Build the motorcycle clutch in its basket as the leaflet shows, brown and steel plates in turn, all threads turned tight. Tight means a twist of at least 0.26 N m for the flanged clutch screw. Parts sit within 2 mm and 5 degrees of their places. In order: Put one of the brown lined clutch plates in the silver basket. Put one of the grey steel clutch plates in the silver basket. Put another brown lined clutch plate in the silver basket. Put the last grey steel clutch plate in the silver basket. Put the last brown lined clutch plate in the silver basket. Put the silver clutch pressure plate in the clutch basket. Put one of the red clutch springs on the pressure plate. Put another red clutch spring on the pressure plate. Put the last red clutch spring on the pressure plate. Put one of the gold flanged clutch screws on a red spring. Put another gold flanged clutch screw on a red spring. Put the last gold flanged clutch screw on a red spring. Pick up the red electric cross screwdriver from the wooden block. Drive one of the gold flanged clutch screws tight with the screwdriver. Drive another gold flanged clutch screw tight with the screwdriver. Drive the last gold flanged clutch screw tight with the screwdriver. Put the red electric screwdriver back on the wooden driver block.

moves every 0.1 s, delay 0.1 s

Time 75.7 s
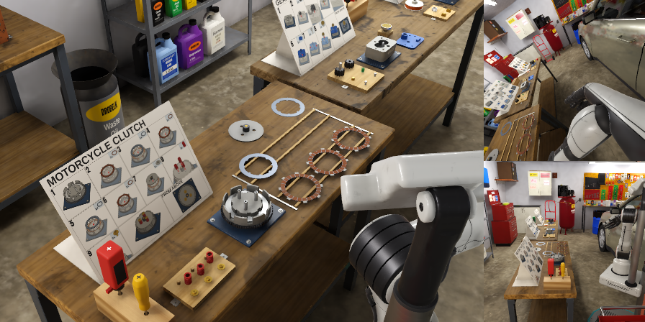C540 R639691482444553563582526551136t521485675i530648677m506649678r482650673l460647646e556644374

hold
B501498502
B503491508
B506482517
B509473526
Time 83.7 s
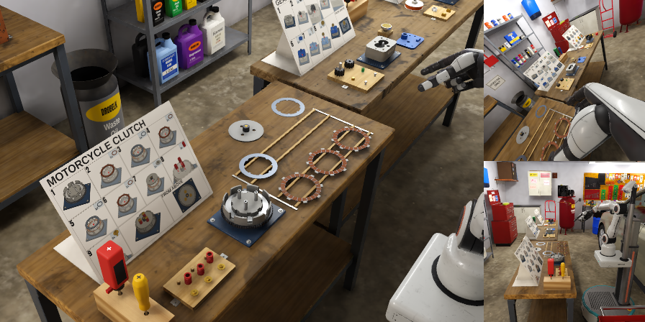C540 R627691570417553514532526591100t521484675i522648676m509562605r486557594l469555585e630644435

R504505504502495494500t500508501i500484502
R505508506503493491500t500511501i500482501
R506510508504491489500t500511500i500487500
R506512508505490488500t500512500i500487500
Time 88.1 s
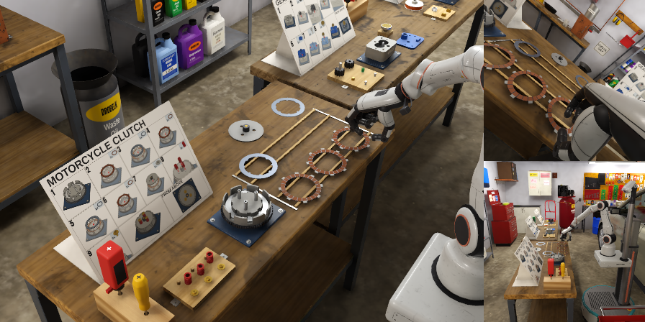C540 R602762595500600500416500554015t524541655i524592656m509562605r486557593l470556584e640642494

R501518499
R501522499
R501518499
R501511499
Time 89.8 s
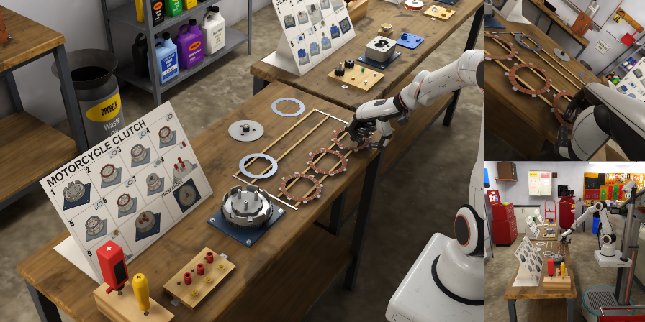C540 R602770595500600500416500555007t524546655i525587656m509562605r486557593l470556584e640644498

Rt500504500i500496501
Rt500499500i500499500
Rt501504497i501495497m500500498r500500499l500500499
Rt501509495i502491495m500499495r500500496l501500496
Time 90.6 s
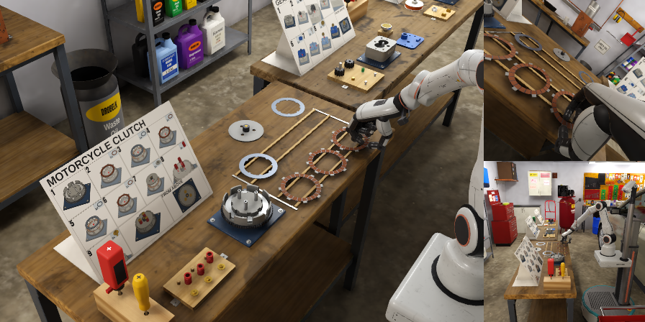C540 R602770595500600500416500555003t524548655i526583656m509561600r486557589l470556580e640644498

Rt502512495i502490496m500500496r500501496l500501497
Rm500501497l501498501
Rl501498502
Ri502489495
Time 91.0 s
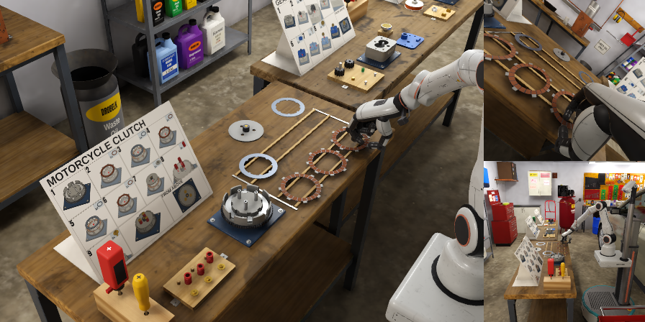C540 R602770595500600500416500555003t524548655i526583656m509562595r486557585l470557577e640644498

Rl502499502
Rl502499502
Rl502499502
hold
hold
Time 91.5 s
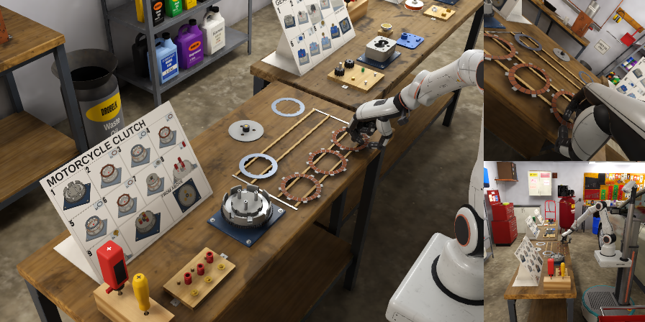C540 R602770595500600500416500555003t524548655i526583656m509562594r486558585l471554580e640644498

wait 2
R500498499
R500496499
R500493499
R500490499
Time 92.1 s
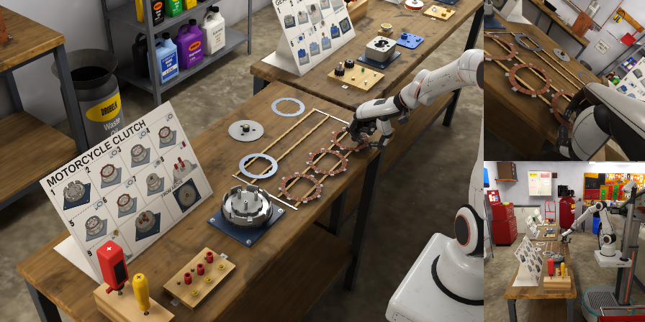C540 R602770595500600500416500555003t524548655i526583657m509562594r486558585l471554580e640644498

R500488499
R500488499
R500488500
R500490499
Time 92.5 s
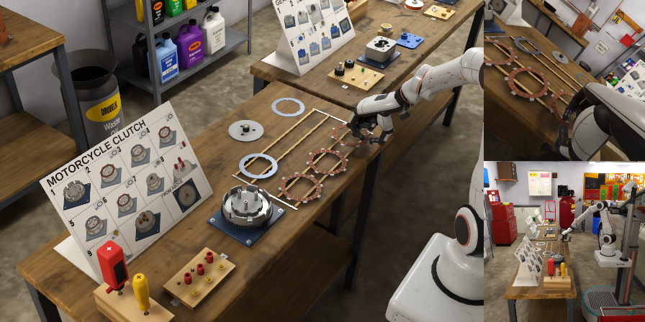C540 R602765595500600500416500555003t524548655i526583657m509562594r486558585l471554580e640643495

R500494499
hold
hold
hold
R500488499
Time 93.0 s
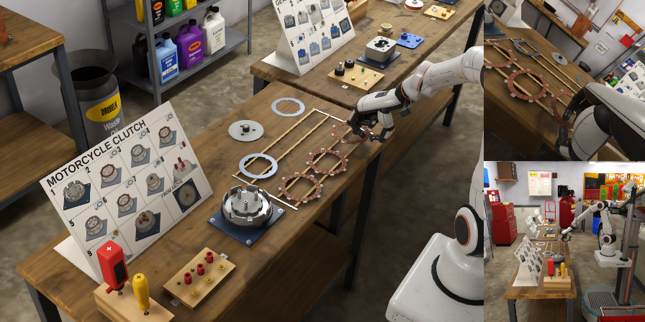C540 R602763595500600500416500555003t524548655i526583657m509562594r486558585l471554580e640642494

R497477497
R488472489
R478476481
R470484475
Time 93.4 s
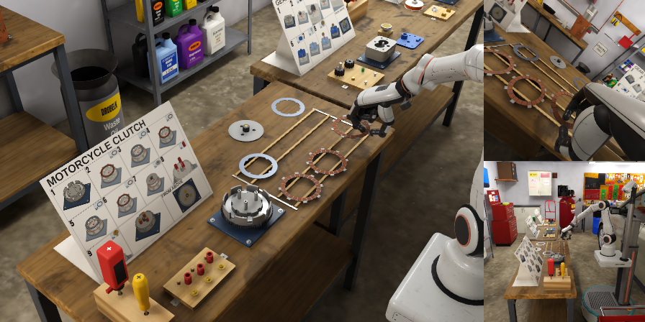C540 R600755593500600500416500555003t524548655i526583657m509562594r486558585l471554580e640641489

R467492472
R466495471499501500500
R466494472
R466494472500501500500
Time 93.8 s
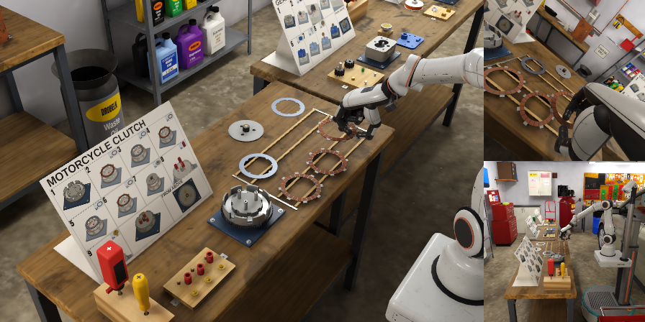C540 R588751584501600500417501555003t524548655i526583657m509562594r486558585l471554580e639639478

R466494472
R467494471
R467495471
R466494472499501501500
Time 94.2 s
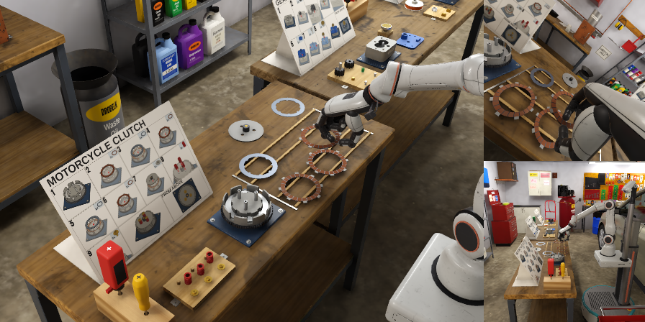C540 R571748570502600500418501557003t524548655i526583657m509562594r486558585l471554580e640638471

R466495472
R467494472
R467494471500500500500
R468494471500501500500
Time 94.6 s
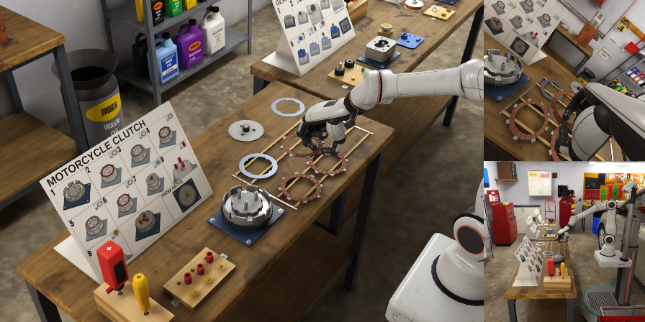C540 R556746557502600499418502558003t524548655i526583657m509562594r486558585l471554580e641637467

R468494469
R469494468
R471495467499501501500
R472495466
